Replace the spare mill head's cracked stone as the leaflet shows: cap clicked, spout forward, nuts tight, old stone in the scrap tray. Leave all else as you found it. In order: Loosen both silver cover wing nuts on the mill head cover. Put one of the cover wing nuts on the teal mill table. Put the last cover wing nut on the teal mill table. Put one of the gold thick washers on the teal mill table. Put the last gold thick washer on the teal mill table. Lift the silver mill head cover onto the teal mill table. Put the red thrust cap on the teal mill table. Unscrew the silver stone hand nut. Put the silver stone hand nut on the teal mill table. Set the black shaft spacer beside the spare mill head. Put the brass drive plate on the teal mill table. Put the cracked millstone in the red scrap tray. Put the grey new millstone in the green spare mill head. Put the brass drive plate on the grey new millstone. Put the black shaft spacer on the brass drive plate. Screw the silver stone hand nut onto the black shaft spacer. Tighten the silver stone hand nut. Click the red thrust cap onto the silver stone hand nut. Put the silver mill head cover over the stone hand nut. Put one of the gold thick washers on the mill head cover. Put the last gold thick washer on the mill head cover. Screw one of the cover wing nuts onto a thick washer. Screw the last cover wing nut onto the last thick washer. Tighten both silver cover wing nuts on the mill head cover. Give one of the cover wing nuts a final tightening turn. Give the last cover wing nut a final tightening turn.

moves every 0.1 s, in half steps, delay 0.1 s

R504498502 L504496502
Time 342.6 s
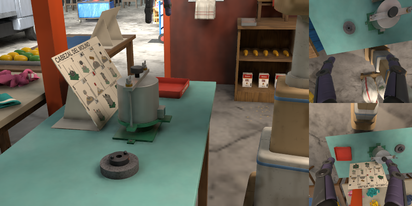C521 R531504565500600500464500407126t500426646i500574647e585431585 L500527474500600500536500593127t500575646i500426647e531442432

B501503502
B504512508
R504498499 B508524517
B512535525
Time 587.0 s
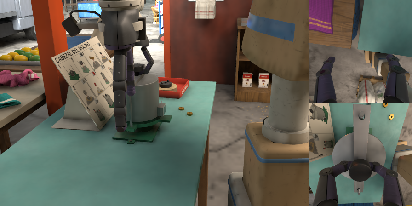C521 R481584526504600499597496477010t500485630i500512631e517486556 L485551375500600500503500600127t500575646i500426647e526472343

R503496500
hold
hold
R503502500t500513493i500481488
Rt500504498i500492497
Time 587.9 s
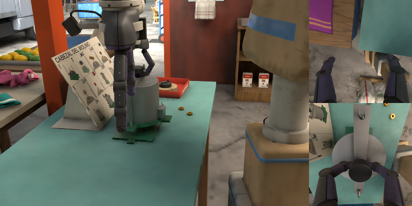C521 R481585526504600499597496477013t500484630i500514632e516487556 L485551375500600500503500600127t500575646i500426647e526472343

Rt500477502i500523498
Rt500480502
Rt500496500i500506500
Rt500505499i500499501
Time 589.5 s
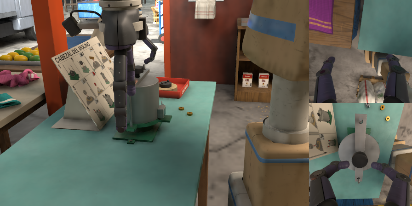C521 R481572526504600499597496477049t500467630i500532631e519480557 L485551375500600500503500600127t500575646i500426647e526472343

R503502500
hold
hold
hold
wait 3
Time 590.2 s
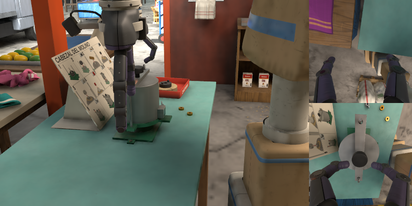C521 R481573526504600499597496477049t500467630i500532631e518480557 L485551375500600500503500600127t500575646i500426647e526472343

R502498503
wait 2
R503498500
R504494499t500505500i500495500
R508474504
R517456509i500495500
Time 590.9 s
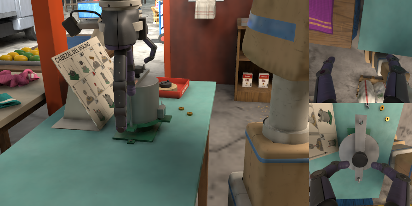C521 R481572526504600499597496477044t500470630i500530631e519479558 L485551375500600500503500600127t500575646i500426647e526472343

R536472520t500506500i500495500
R555504531t500503499i500496498
R575542543501500502500t500510496i500485493e530518558
R587568551t500501499i500495498e535532564
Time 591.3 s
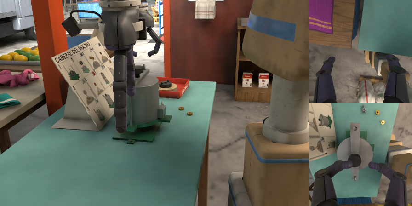C521 R489570531503600499597496477032t500475629i500524630e525479567 L485551375500600500503500600127t500575646i500426647e526472343

R593580554500498503500t500507497i500487495
R596584554t500497503i500506504e547568572
R592580552e551578564
R592584552501500502500e558576561
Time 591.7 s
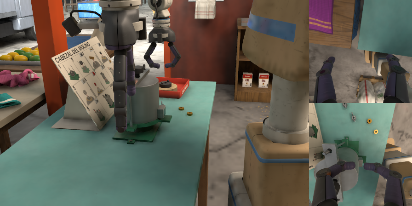C521 R508587542502600499598498478021t500479629i500517628e535491582 L485551375500600500503500600127t500575646i500426647e526472343

R584590548e558574548 Le495502507
R576598542500500503500e557574537
R560610534
R543612525
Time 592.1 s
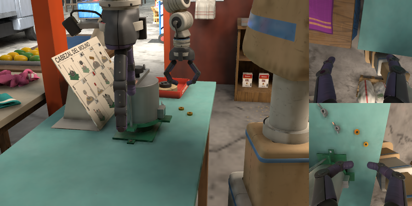C521 R523604551501600499598499478030t500476630i500523631e544503589 L485551375500600500503500600127t500575646i500426647e526472343

R524590514501500502500e509558495
R512560506
R504532499
R500516497
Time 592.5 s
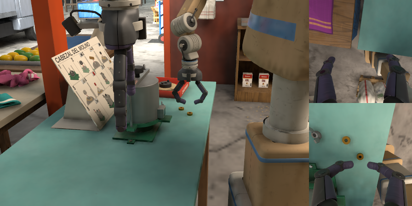C521 R529623555501600500598499478030t500476631i500523631e547514589 L485551375500600500503500600127t500575646i500426647e526472343

R500506497
hold
hold
hold
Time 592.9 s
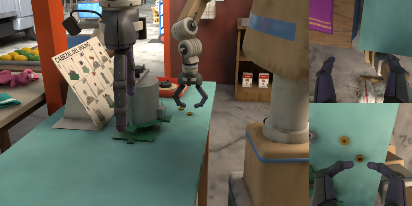C521 R529626554501600500598499478030t500476631i500523631e547516589 L485551375500600500503500600127t500575646i500426647e526472343

hold
hold
R499498498
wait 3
R503516500
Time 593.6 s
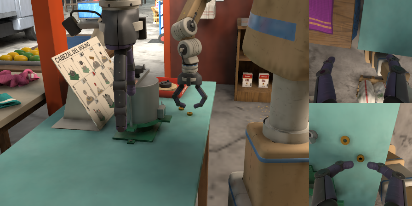C521 R528626554501600500598499478030t500476631i500523631e546516588 L485551375500600500503500600127t500575646i500426647e526472343

R503534500
R502538499
R502528499
R502514499
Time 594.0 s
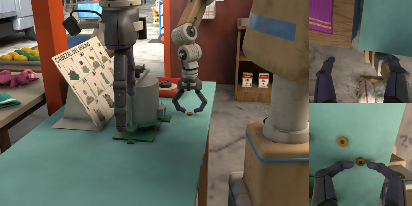C521 R528632554501600500598499478030t500476631i500523631e545520587 L485551375500600500503500600127t500575646i500426647e526472343

hold
hold
hold
Rt500506500i500495500
hold
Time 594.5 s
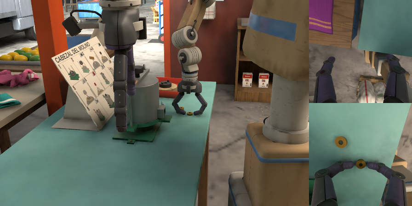C521 R528634554500600500598500478028t500478630i500522630e545521586 L485551375500600500503500600127t500575646i500426647e526472343

hold
Ri500495500
Rt500501501
Rt500497500i500500501
Rt500501499i500495498
Rt500505497i500490495
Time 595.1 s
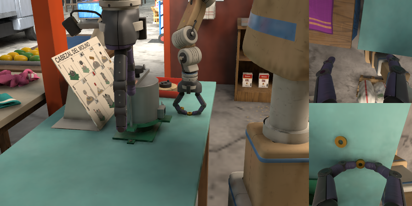C521 R528634554500600500598500478018t500482630i500517630e545521586 L485551375500600500503500600127t500575646i500426647e526472343

Rt500509495i500486492
Ri500488493
Rt500510496i500486493
hold
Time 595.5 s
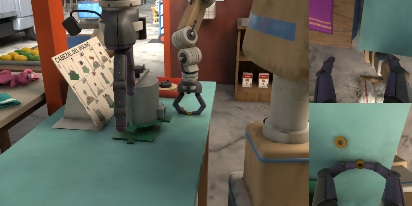C521 R528634554501600500598499478015t500483628i500515629e545521586 L485551375500600500503500600127t500575646i500426647e526472343

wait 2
R503496500
R503490500
R502466499
R499440498
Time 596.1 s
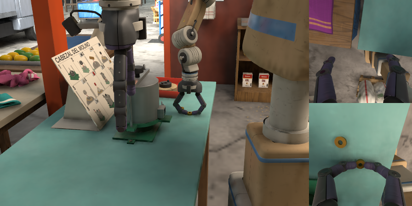C521 R528633554501600500598499478015t500484629i500515630e546519587 L485551375500600500503500600127t500575646i500426647e526472343

R493408491
R484388480500500500500e496444511
R472378468e479440499
R462380461e462442484
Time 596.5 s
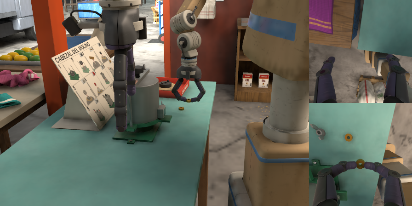C521 R526616552499600499598500478015t500484629i500515630e547512590 L485551375500600500503500600127t500575646i500426647e526472343

R452388452e449444474
R445394444e438446460
R439400436e431436445
R435408431e431420435
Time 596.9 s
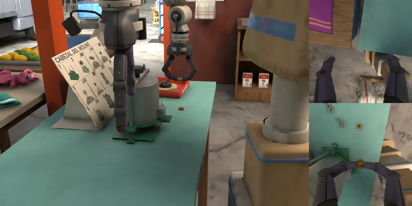C521 R517593543499600500598501478015t500484629i500515630e539500586 L485551375500600500503500600127t500575646i500426647e526472343

R430416428e435420424
R425422422e440422412
R421436420e447438407
R417446418e450458402
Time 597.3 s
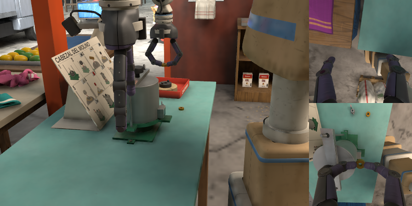C521 R500574526500600500598500478015t500484629i500515630e523481566 L485551375500600500503500600127t500575646i500426647e526472343

R412460411e451478393
R415478412
R428508425
R443532441
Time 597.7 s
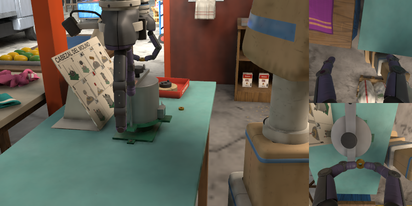C521 R482568508501600500598499478015t500484629i500515630e514479544 L485551375500600500503500600127t500575646i500426647e526472343

R467546468
R487546490
R500532503
R502518503
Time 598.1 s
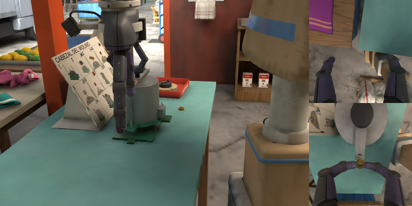C521 R475577502501600500598499478015t500484629i500515630e511485537 L485551375500600500503500600127t500575646i500426647e526472343

hold
R503502500
hold
hold
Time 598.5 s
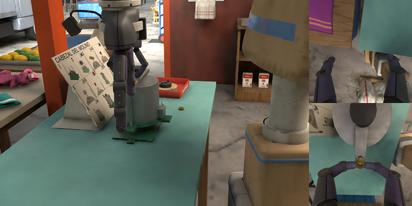C521 R475578502500600500598500478015t500484629i500515630e511486537 L485551375500600500503500600127t500575646i500426647e526472343

hold
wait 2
R505498506
hold
hold
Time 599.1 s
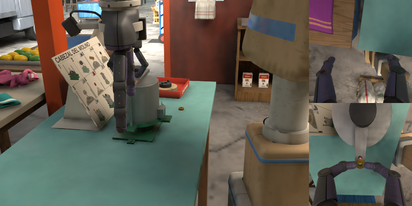C521 R476579502500600500598500478015t500484629i500515630e511486537 L485551375500600500503500600127t500575646i500426647e526472343

hold
R501502502
R501506502
R503512500
R504514502
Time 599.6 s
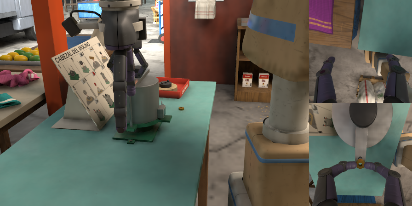C521 R475580502500600500598500478015t500484629i500515630e511487537 L485551375500600500503500600127t500575646i500426647e526472343

hold
hold
hold
R502506503
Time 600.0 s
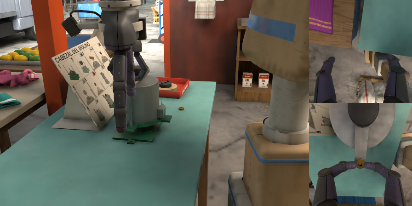C521 R475581502500600500598500478015t500484629i500515630e511488537 L485551375500600500503500600127t500575646i500426647e526472343

R502514503
R504516502
R503514500
R503508500
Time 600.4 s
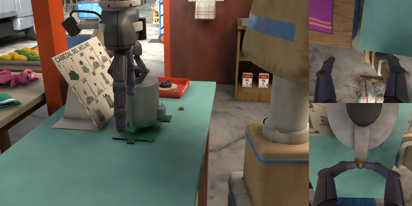C521 R475585502500600500598500478015t500484629i500515630e510490536 L485551375500600500503500600127t500575646i500426647e526472343

hold
R504498502
hold
Rt500507497i500488494
Rt500502499i500496498
